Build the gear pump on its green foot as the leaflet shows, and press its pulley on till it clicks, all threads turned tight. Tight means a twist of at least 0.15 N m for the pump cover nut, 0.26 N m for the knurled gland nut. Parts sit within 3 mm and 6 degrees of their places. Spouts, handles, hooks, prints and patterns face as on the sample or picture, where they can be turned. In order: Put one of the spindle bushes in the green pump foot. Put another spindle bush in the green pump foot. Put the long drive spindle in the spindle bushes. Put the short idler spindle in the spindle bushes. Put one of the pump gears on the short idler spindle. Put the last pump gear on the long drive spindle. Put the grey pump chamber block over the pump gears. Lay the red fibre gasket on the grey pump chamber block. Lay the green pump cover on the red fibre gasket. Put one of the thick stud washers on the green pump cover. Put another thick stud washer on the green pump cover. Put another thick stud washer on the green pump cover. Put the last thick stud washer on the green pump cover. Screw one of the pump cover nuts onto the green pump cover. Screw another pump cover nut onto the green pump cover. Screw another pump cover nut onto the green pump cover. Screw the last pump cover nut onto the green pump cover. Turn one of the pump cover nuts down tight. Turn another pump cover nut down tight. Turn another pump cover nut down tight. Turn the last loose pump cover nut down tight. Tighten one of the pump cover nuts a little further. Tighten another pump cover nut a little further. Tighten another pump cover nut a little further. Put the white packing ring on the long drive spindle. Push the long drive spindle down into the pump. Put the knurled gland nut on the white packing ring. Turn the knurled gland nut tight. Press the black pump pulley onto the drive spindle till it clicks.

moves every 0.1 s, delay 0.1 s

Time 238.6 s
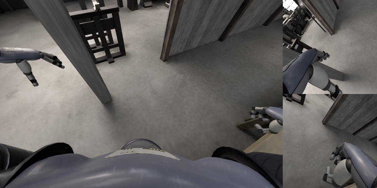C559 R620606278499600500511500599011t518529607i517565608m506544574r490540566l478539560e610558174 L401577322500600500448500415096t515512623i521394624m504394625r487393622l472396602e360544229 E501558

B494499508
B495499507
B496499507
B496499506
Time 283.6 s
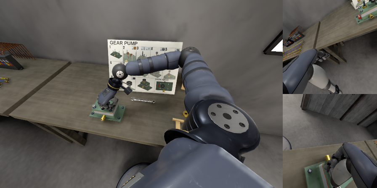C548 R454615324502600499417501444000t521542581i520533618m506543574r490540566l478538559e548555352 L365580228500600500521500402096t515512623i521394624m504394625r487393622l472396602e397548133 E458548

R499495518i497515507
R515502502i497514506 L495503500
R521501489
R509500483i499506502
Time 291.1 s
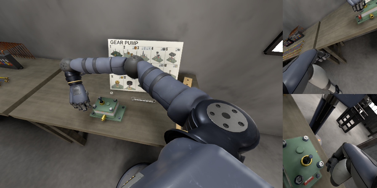C548 R428612326500600500533500405000t521544580i517548625m506543574r490540566l478538559e493558339 L365580228500600500521500402096t515512623i521394624m504394625r487393622l472396602e399548132 E458548

R500500500
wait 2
R504502496
R507504494
R504503506e503498502
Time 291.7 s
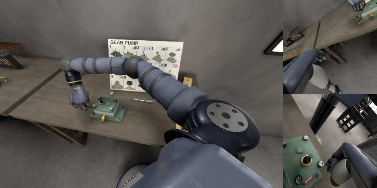C548 R429612325500600500533500405000t521544580i517548625m506543574r490540566l478538559e494559340 L366580228500600500521500402096t515512623i521394624m504394625r487393622l472396602e399548132 E458548

R499501521
R505499526
R514500520
R519501504
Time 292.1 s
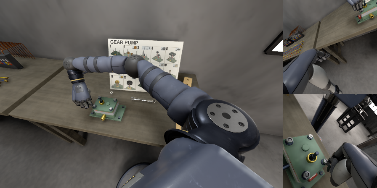C548 R430612333498600499532500405000t521544580i516552626m506543574r490540566l478538559e496557341 L366580228500600500521500402096t515512623i521394624m504394625r487393622l472396602e400548133 E458548

R520502489i501495498
R508500482500500499500 L508496503
R489498480i499505502e486498491
R484498490i499508503 L498501496
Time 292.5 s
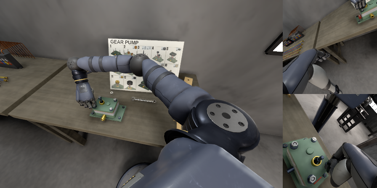C549 R431613329500600501531501405000t521542581i519537620m506543574r490540566l478538559e494557339 L365579228500600500520500402096t515512623i521394624m504394625r487393622l472396602e397547131 E458548

R489498502i498511505 L494503493
R505500509i498511504 L497502493
R519500511500499500500i498508503
R519500499i499507502 L505497503
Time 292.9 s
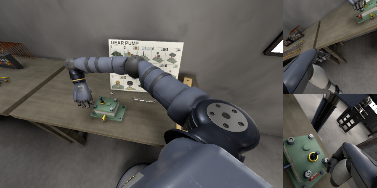C548 R432613333500600500532500405000t521543581i518543623m506543574r490540566l478538559e498558342 L366581227501600500521500402096t515512623i521394624m504394625r487393622l472396602e401548133 E458548

R507500483i498508503
R491500476i499505502 L499500500
R482500479e485499492
R483499498e484497491
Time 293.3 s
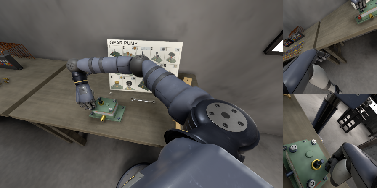C548 R432613326500600500533500406000t521544580i517550625m506543574r490540566l478538559e495559341 L365580228500600500521500402096t515512623i521394624m504394625r487393622l472396602e398548132 E458548

R492500519i500499500e489499493
R506500527i500499500e501500500
R516500521i500499500e512497508
R520501503
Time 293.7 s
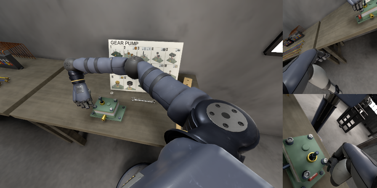C548 R429613332498600499533500405000t521544580i516554626m506543574r490540566l478538559e495558340 L366581228500600500521500402096t515512623i521394624m504394625r487393622l472396602e400548132 E458548

R520501489i501495499 L503498501
R510501484500500498500i501496499 L507495504
R499501487i500501500
R497500503i500501500 L506497501
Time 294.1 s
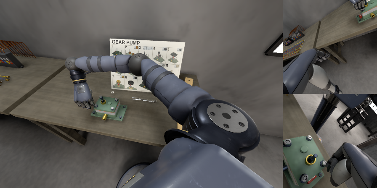C548 R430613327500600500532500405000t521544580i518547624m506543574r490540566l478538559e494558340 L365579228500600500520500402096t515512623i521394624m504394625r487393622l472396602e398548133 E458548

R497500517i499500500
R507501520i500498499 L496502497
R517501516
R519501503i502489497 L503498501
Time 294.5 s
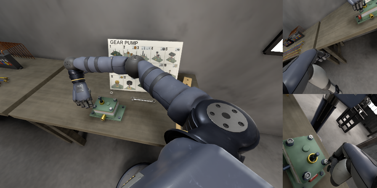C548 R432612332499600499532499405000t521544580i515559627m506543574r490540566l478538559e498558342 L366580228501600501521500402096t515512623i521394624m504394625r487393622l472396602e401548134 E458548

R514502491i502487497e509498505 L506497503
R499501485i502486496e497497498 L504498505e501498500
R485501486i502490497e487499492
R483501499e485500491 Le500503502
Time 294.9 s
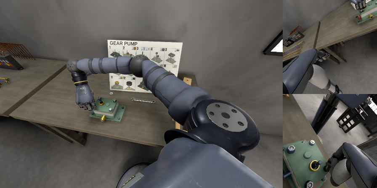C548 R430614325500600500532500405000t521544580i518546624m506543574r490540566l478538559e495559340 L365581228500600500521500402096t515512623i521394624m504394625r487393622l472396602e398548132 E458548

R489500516i501496498 L498501497
R505500525i500499500
R517499522i500501500
R518500503i499501500 L502499502
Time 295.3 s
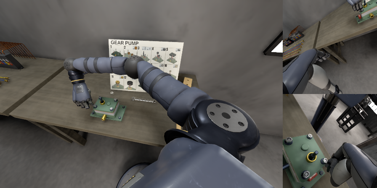C548 R431613333500600500532500405000t521544580i518544623m506543574r490540566l478538559e496558341 L366580227500600500521500402096t515512623i521394624m504394625r487393622l472396602e400548132 E458548

R509500482i499504502 L500500501
R492499475
R479499480i499507503
R478498493i499507503e481496489
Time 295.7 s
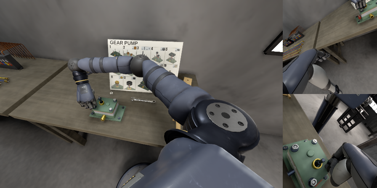C548 R433614329502600501532500405000t521543581i519538621m506543574r490540566l478538559e496559341 L365580228500600500521500402096t515512623i521394624m504394625r487393622l472396602e398548132 E458548

R481498504i498509504 L495503496
R491499508500498501500i498510504 L491504493
R508500506i498510503
R516500497500500500500i498509503 L503498500
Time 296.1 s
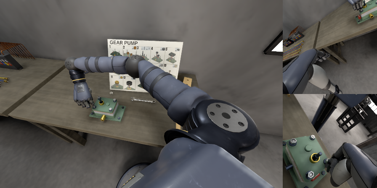C548 R432613333500600500533500405000t521544580i518544623m506543574r490540566l478538559e498558342 L366581227501600500521500402096t515512623i521394624m504394625r487393622l472396602e401548133 E458548

R512500484 L507496505
R498500477i498510503 L504498504
R484499477i497514505 L498502499
R479499495i498510503
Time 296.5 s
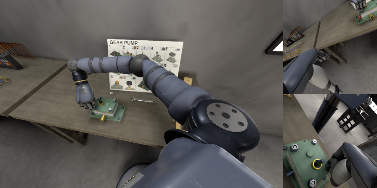C548 R432613326500600500532500405000t521544580i517549625m506543574r490540566l478538559e495559340 L365579228499600500521500402096t515512623i521394624m504394625r487393622l472396602e397548132 E458548

R488501516i499502501 L497502497
R505501526i501495499e500495500
R518500522i501494498
R519500503i501493498
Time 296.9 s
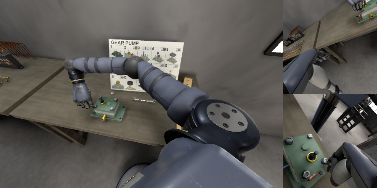C548 R429613332499600499532499405000t521544580i516556627m506543574r490540566l478538559e495557340 L366580228500600500521500402096t515512623i521394624m504394625r487393622l472396602e400548132 E458548

R519501488 L502498501
R510500485i501494498 L506496504
R498500490i501496499
R491500504i501497499
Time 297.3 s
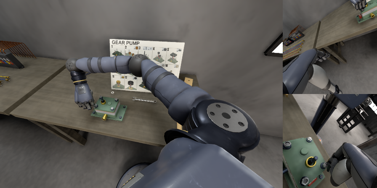C548 R430613327500600500532500405000t521544580i517547624m506543574r490540566l478538559e494558340 L365579228500600500520500402096t515512623i521394624m504394625r487393622l472396602e397548133 E458548

R494501517i500498499 L497502498
R506501520
R518501516i501491497 L500500498
R520501502i502488496e517498509
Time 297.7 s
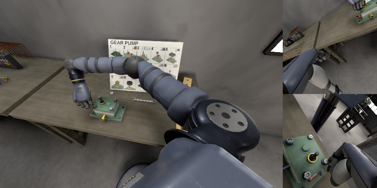C548 R431613332499600499532500405000t521544580i516555627m506543574r490540566l478538559e497559342 L366581228501600500520500402096t515512623i521394624m504394625r487393622l472396602e401548133 E458548

R517501491e511498506 L507497504
R505500487i503483495e501498501 L506497505
R491499488i502487496
R481496492 L495502499
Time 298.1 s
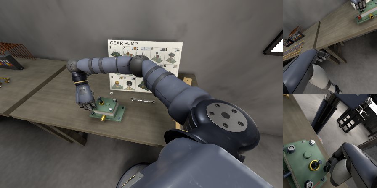C548 R432613326500600500532500405000t521544580i518546624m506543574r490540566l478538559e495558341 L365580228500600500521500402096t515512623i521394624m504394625r487393622l472396602e397548132 E458548

R481495498i501495498
R489496501i500499500 L500500498
Ri499504502 L503498500
hold
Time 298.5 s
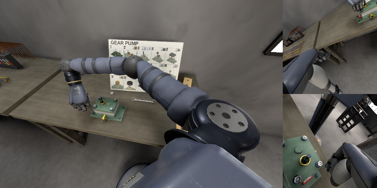C548 R427612326500600500532500405000t521544580i518544623m506543574r490540566l478538559e491558338 L365580227500600500521500402096t515512623i521394624m504394625r487393622l472396602e399548132 E458548

R501500501i500502501 L500500501
R500501501i500503501
R498504502
R499506505
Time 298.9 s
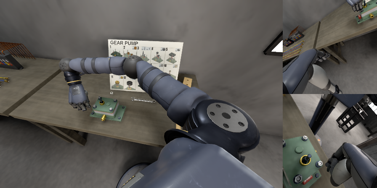C548 R427612326500600500532500405000t521544580i518547624m506543574r490540566l478538559e492558338 L365581228500600500521500402096t515512623i521394624m504394625r487393622l472396602e399548132 E458548

R506504512
R514502518
R522500514
R527501505e527499515
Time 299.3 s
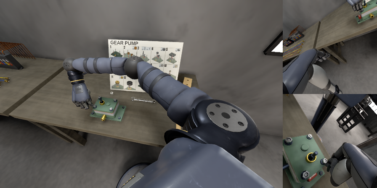C548 R430613331499600500532500405000t521544580i518544623m506543574r490540566l478538559e496559341 L366581228500600500521500402096t515512623i521394624m504394625r487393622l472396602e400548132 E458548

R516500491i499506502e514499508
R495499481i499503501e494499497
R480500482e481501489
R475500490e477501487
